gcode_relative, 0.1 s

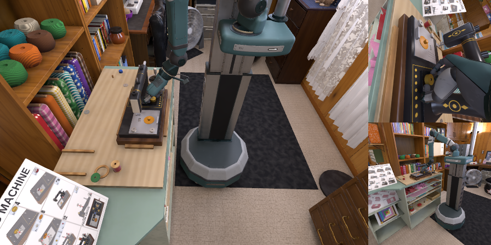R 246 -410 953, -21 -28 -94, 75 -66 3, 20, tips 17 23 106, 17 71 108, 6 44 74. Base. Camera 954 -258 1606, -66 0 -75, -2 100 2

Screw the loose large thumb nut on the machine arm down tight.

G91 G1 X0.0 Y0.0 Z0.0 A0.0 B0.0 C0.0 S15.1
M100 (thumb) 1.1 4.7 -0.1
M100 (index) 1.0 -3.0 0.0
